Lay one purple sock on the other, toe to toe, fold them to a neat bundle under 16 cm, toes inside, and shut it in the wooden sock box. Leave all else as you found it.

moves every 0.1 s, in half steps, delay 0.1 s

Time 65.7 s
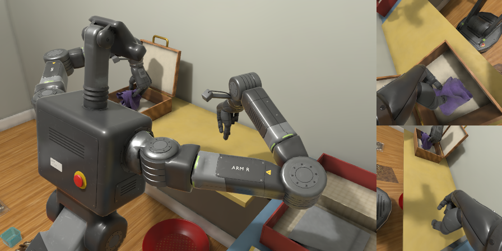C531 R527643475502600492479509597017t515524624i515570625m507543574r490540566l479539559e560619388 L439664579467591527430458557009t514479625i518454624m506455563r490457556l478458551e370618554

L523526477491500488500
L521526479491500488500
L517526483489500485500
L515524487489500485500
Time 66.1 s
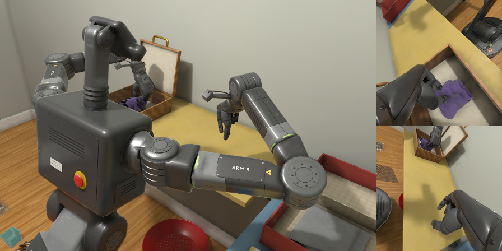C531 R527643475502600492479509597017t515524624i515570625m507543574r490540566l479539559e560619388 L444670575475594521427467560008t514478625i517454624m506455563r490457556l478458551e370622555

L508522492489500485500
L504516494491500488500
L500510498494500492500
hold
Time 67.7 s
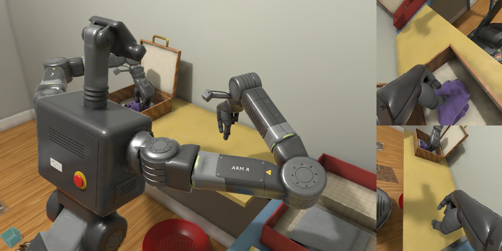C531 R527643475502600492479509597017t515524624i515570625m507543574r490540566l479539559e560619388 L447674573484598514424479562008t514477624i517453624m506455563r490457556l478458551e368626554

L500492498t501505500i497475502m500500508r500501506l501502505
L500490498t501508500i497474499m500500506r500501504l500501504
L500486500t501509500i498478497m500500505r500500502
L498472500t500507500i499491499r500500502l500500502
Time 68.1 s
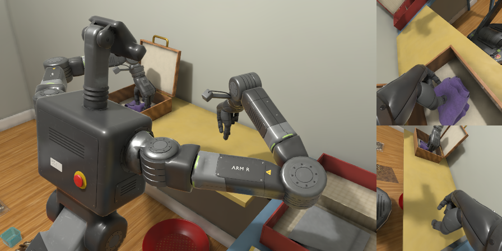C531 R527643475502600492479509597017t515524624i515570625m507543574r490540566l479539559e560619388 L447673573484598514424479562021t515480624i515430626m506456571r490459562l478460556e368626554

L498456500t500502500i500499500m500500502r500500502
L498434500500498498500t500499500i500503501r500500502l501500502
L496418500498494496500r500500502e500468500
L492410504498484492500e486466495
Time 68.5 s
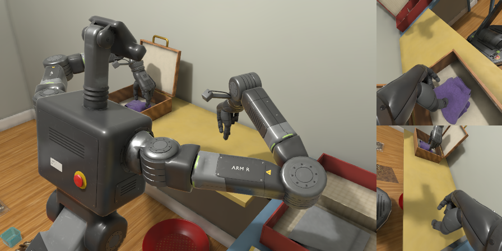C531 R527643475502600492479509597017t515524624i515570625m507543574r490540566l479539559e560619388 L446665573485598513424479561030t515485624i515422625m506457574r490459564l478460558e368623554

L488412507499476488500i500501500r500501501l500501501e474472491
L483420511501470484500
L484430509501468484500
L486446507499474486500
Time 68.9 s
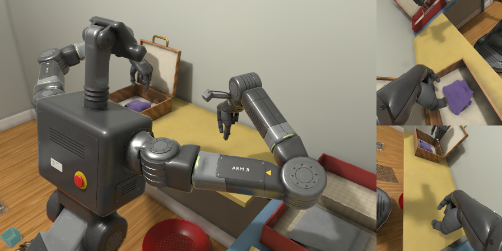C531 R527643475502600492479509597017t515524624i515570625m507543574r490540566l479539559e560620389 L445648575490599511414486550028t515484624i515423625m506457574r490460566l478461559e364618553

L490460506498482490500
L496480504500490496500
hold
hold
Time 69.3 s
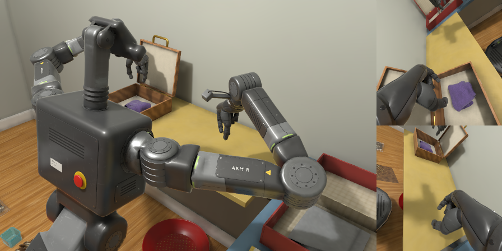C531 R527643475502600492479509597017t515524624i515570625m507543574r490540566l479539559e560620389 L443640576496599510407493537028t515484624i515423625m506457574r490460566l478461559e360616551

hold
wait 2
L498486500500494496500
L498472504498486492500
L498456508499476486500
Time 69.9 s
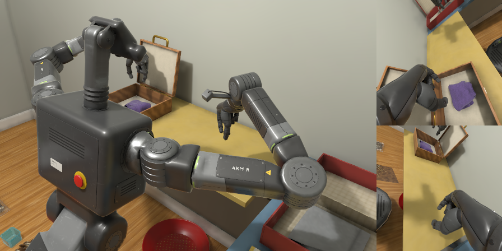C531 R527643475502600492479509597017t515524624i515570625m507543574r490540566l479539559e560620389 L443639576496599510407493536028t515484624i515423625m506457574r490460566l478461559e360616551

L500450510499470484500
L499444512501468482500
L499442512501466482500e480484489
L499440512499466482500
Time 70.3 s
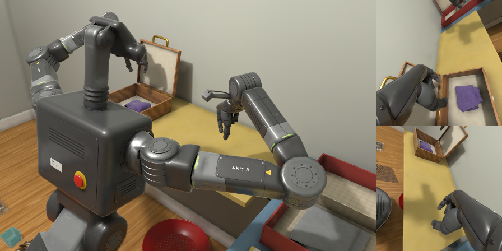C531 R527643475502600492479509597017t515524624i515570625m507543574r490540566l479539559e560620389 L443630579505599509402503518028t515484624i515423625m506457574r490460566l478461559e356615549

L499440512499466482500
L499442512499466482500
L501442512501466482500
L501442512501466482500
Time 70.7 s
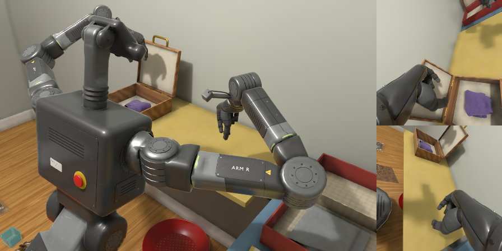C531 R527643475502600492479509597017t515524624i515570625m507543574r490540566l479539559e560619389 L444619581515598511401515494028t515484624i515423625m506457574r490460566l478461559e353612547

L499440512501466482500
L499442514499466482500
L503444514499466482500
L509448518501466482500
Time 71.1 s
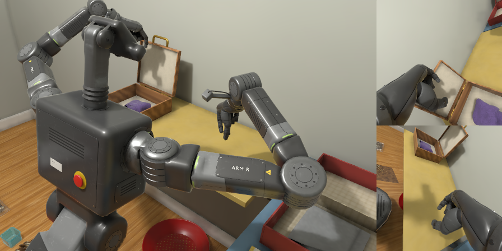C531 R527643475502600492479509597017t515524624i515570625m507543574r490540566l479539559e560619389 L444608584523596515408527472028t515484624i515423625m506457574r490460566l478461559e352610546

L513452525501466482500e506480498
L521460533501466482500
L528468539501466484500
L538482546501470484500
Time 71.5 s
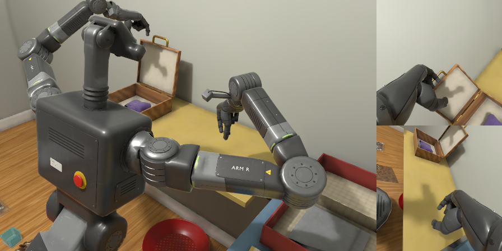C531 R527643475502600492479509597017t515524624i515570625m507543574r490540566l479539559e560619389 L447598590531593521421537451028t515484624i515423625m506457574r490460566l478461559e353607546

L544492552501474486500
L544502554501478488500
L546506554500480490500
L540508546500484490500
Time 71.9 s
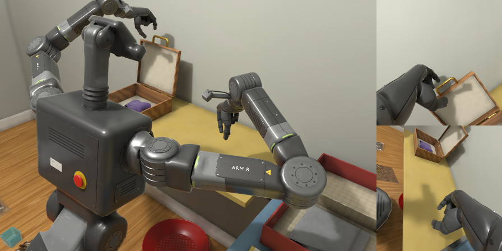C531 R527643475502600492479509597017t515524624i515570625m507543574r490540566l479539559e560619389 L456596601535590527435544438028t515484624i515423625m506457574r490460566l478461559e361605549

L533506535500488492500
L517502521500492496500
Le506494502
hold
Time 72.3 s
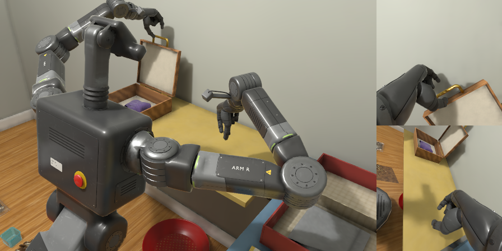C531 R527643475502600492479509597017t515524624i515570625m507543574r490540566l479539559e560619388 L463598609537588530443546432028t515484624i515423625m506457574r490460566l478461559e367605552

hold
hold
hold
hold
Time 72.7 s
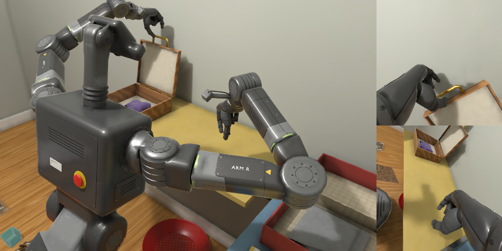C531 R527643475502600492479509597017t515524624i515570625m507543574r490540566l479539559e560619388 L462598609537588530444547432028t515484624i515423625m506457574r490460566l478461559e367605551

L500498498
hold
L500498498
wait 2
L502504502502500500500t500496500i500505500
L506512504
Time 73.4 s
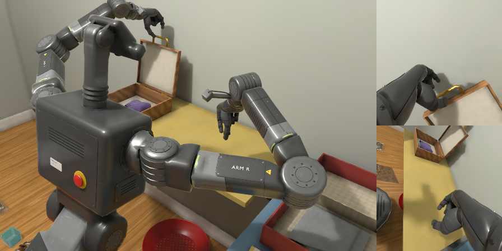C531 R527643475502600492479509597017t515524624i515570625m507543574r490540566l479539559e560619388 L463598609537588530444547432028t515484624i515423625m506457574r490460566l478461559e367605552

L512524507t500496500i500505500
L514530509t500496500i500504500
L512530511i500504500
L510522508t500496500i500504500
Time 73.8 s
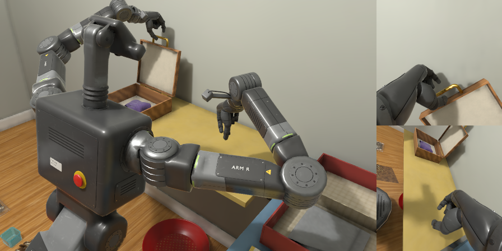C531 R527643475502600492479509597017t515524624i515570625m507543574r490540566l479539559e560619388 L465602611536588531444547432021t515479624i515429625m506457574r490460566l478461559e368607552

L506516504t500496500i500505500
L504510502t500496500i500505500
L502506502t499496500i500505500
L502506502t499496500i500505500
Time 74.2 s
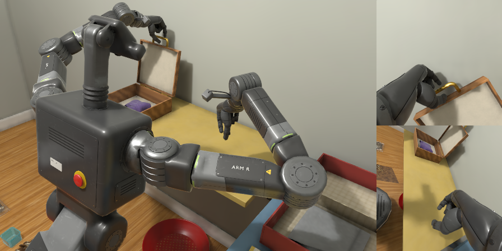C531 R527643475502600492479509597017t515524624i515570625m507543574r490540566l479539559e560619388 L467606612536588531444547432014t515474624i515434625m506457574r490460566l478461559e369608553

L502506502t500496500i501505500
L502506500t500496500i500505500
L502504500t500496500i500505500
L502502500t500496500i500505500
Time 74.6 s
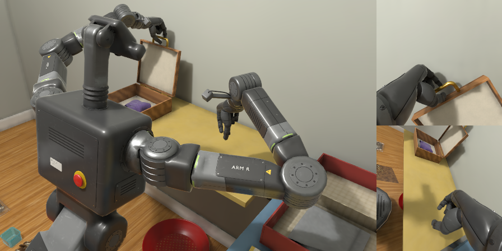C531 R527643475502600492479509597017t515524624i515570625m507543574r490540566l479539559e560619388 L467608613536588531444547432006t515470624i516440625m506457574r490460566l478461559e369609553

L500500500t500496500i501505500
L496498494t500496500i501505500
L483494479t500496500i501505500
L466492460498504500500t500496500e458500488
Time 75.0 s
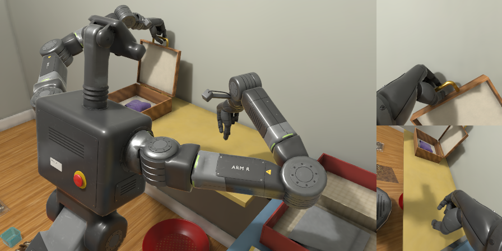C531 R527643475502600492479509597017t515524624i515570625m507543574r490540566l479539559e560619388 L467609613536588531444547432000t515465624i516446626m506457574r490460566l478461559e369609553

L447492438498506502500t500496500i500501500e437500479
L435496423498508502500t500496500
L432500417498508502500t500495500
L430512417496508504500t500496499i501506498
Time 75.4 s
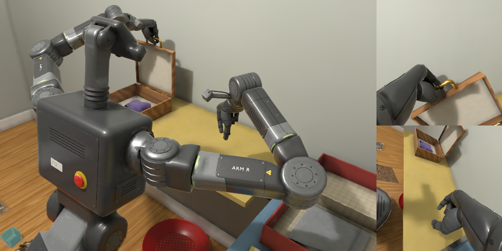C531 R527642475502600492479509597017t515524624i515570625m507543574r490540566l479539559e560619388 L459608602537588529441546434000t515461625i517447626m506457574r490460566l478461559e358610549

L433522419496508504500t501491496i502513495m500500497r500500498l501500498
L435532421496508504500t501485494i503519493r500500497
L435540423496508504500t502484493m500500497r500500497l501499497
L439548425496508504500t502484494m500500497r500500497
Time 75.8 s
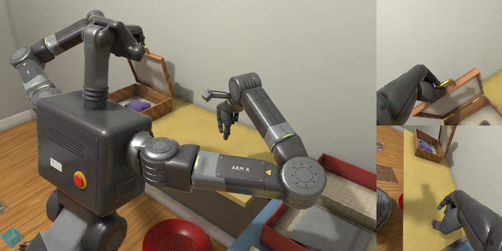C531 R527643475502600492479509597017t515524624i515570625m507543574r490540566l479539559e560619389 L446612586537589526437544436000t515460624i517450625m506456572r490460564l479461558e343614542

L441558429496508504500m500500497r500500497l501500498
L445564434496510504500m500500497r500500497l500500498
L449572438496510504500m500500497r500500497l500500498
L454578444496508504500m500500497l500500498
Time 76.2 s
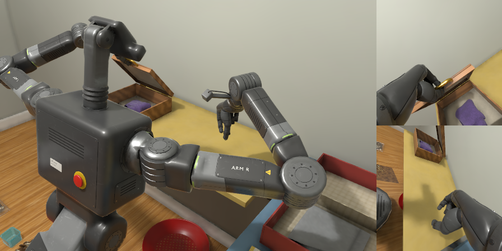C531 R527643475502600492479509597017t515524624i515570625m507543574r490540566l479539559e560619389 L434623572536591522433541438000t515460624i517450625m506456568r490460561l479461555e329620530

L460580450496508504500m500500497r500499497l500499498e453524436
L468582459496508504500m500500497l500499498e461520438
L473578465496508504500t503484494i502515494m500499498e466516445
L477576471m500499498r499499499l500499499e474510451
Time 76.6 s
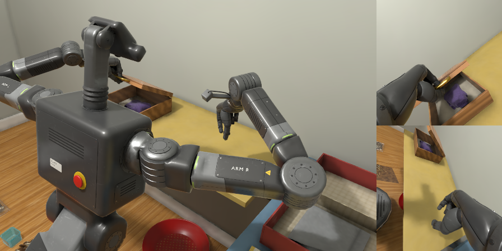C531 R527643475502600492479509597017t515524624i515570625m507543574r490540566l479539559e560620389 L426639562535592518429539441000t515460624i517450625m506456565r490459557l479460552e319625516

L483568477498506502500m500499499l500499499
L487558481498506502500t502483493i501516493r500499499
L491548488r500498499
L494538492500502502500
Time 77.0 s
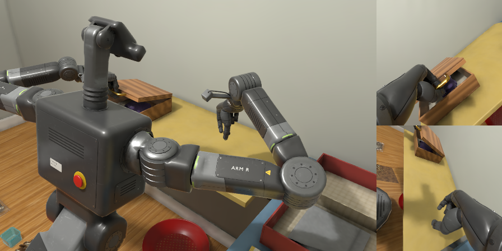C531 R527643475502600492479509597017t515524624i515570625m507543574r490540566l479539559e560620389 L422654557534593515426536443000t515460624i519451625m506455563r490458556l478458551e315626508

L496530494500502502500t503483494i500516493
L498524494
L498518496500502502500
L498516496i502516493
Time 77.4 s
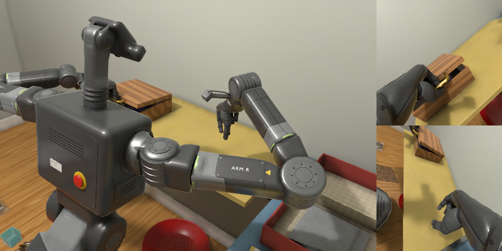C531 R527642475502600492479509597017t515524624i515570625m507543574r490540566l479539559e560620389 L421661556534593514425536444000t515459624i518450625m506455563r490457556l478458551e314626506

L500512498500502500500
L500508498t504483493
L500506498
L500506498
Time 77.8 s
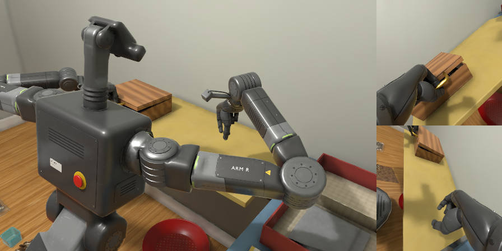C531 R527642475502600492479509597017t515524624i515570625m507543574r490540566l479539559e560620389 L421664556533593514424535445000t515459624i517450625m506455563r490457556l478458551e314626506

L500506500
L500506500
L500506500
L500506498500502502500
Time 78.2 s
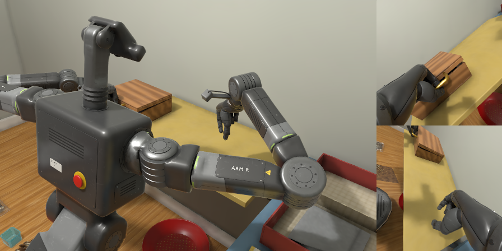C531 R527642475502600492479509597017t515524624i515570625m507543574r490540566l479539559e560620389 L421665555534593514424535445000t515459624i517450625m506455563r490457556l478458551e314626506

L500506498i503515494
L500504500
L500502500
hold
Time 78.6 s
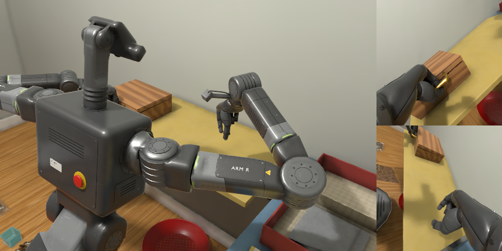C531 R527643475502600492479509597017t515524624i515570625m507543574r490540566l479539559e560620389 L421667555533594513423535446000t515459624i517450625m506455563r490457556l478458551e314625506

hold
L498498498t503487495i502512495
Lt501496499i501504499
L498496498t500501500i500499500
L498496498i500499500
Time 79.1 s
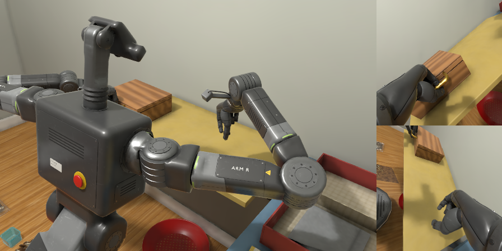C531 R527643475502600492479509597017t515524624i515570625m507543574r490540566l479539559e560620389 L421667555533594513423535446000t515459624i517449625m506455563r490457556l478458551e314625506

L496498498t500502500i499499500
L496498496t500502500i499498501
L496496496t500505500i499493500m500501502r500501501l500501501
L494492496t500511500i498483500m500501506r500501502
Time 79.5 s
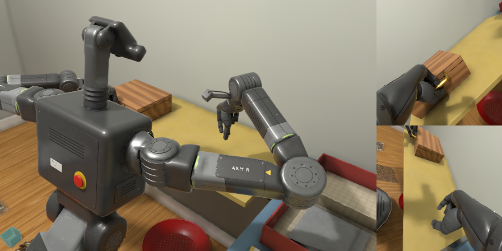C531 R527643475502600492479509597017t515524624i515570625m507543574r490540566l479539559e560620389 L420667555533594513423534446000t515462624i516448626m506455563r490457556l478458551e314625505

L492482496t500511500i498484499m500502505r500502506l501502505e493506486
L490468494t500507500i499491500m500500507r500501504l501501504e495508484
L486456493t500502500i500498500m500500505r500501507l501502504e493506480
L484450493m500500505r500501505l500501504e491504478
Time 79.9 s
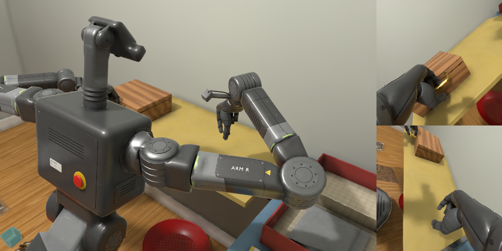C531 R527642475502600492479509597017t515524624i515570625m507543574r490540566l479539559e560620389 L419664554533593513424535446013t515473624i515433625m506457569r490459561l479460555e313626503

L486442489m500500502r500501503e495508484
L487430487m500500502r500500502
L487420485
L485420485
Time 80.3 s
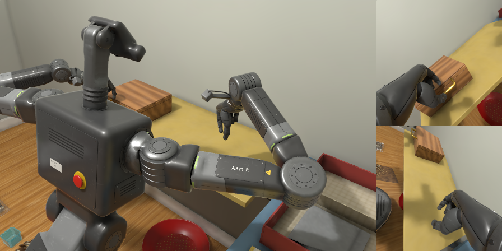C531 R527642475502600492479508597017t515524624i515570625m507543574r490540566l479539559e560619389 L416652552533593513424535446013t515473624i515433626m507457573r490460565l478461559e312627499

L489430487
L492446490i500501500l501500501
L496470494
L500488498
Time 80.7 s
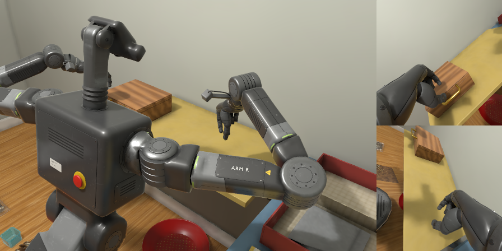C531 R527642475502600492479509597017t515524624i515570625m507543574r490540566l479539559e560619389 L413638550533593513423535446013t515473624i515433626m507457574r490460566l479461559e312628500

hold
hold
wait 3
L502500502
hold
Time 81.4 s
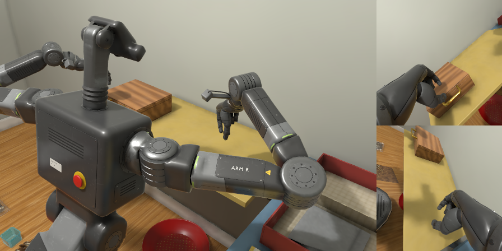C531 R527642475502600492479509597017t515524624i515570625m507543574r490540566l479539559e560619389 L413637549533593513423535446012t515473624i515434626m507457574r490460566l479461560e312628500

hold
hold
hold
hold
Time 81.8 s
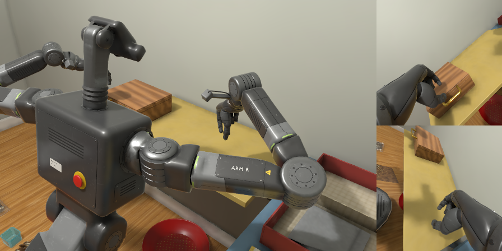C531 R527642475502600492479509597017t515524624i515570625m507543574r490540566l479539559e560619389 L413637550533593513423535446012t515473624i515434626m507457574r490460566l479461560e312628500

hold
hold
hold
hold
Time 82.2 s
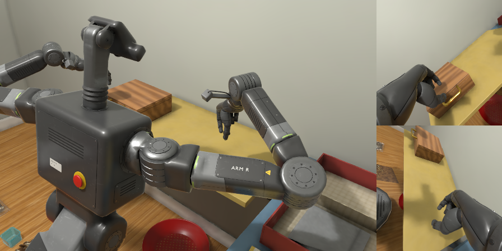C531 R527642475502600492479509597017t515524624i515570625m507543574r490540566l479539559e560619389 L413637550533593513423535446012t515473624i515434626m507457574r490460566l479461560e312628500

hold
hold
hold
hold
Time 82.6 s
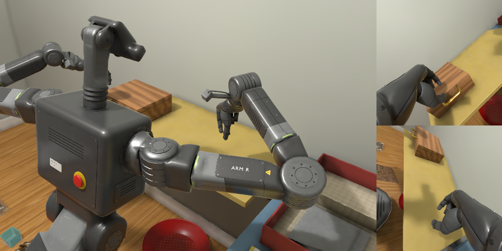C531 R527642475502600492479509597017t515524624i515570625m507543574r490540566l479539559e560619389 L413637550533593513423535446012t515473624i515434626m507457574r490460566l479461560e312628500

done
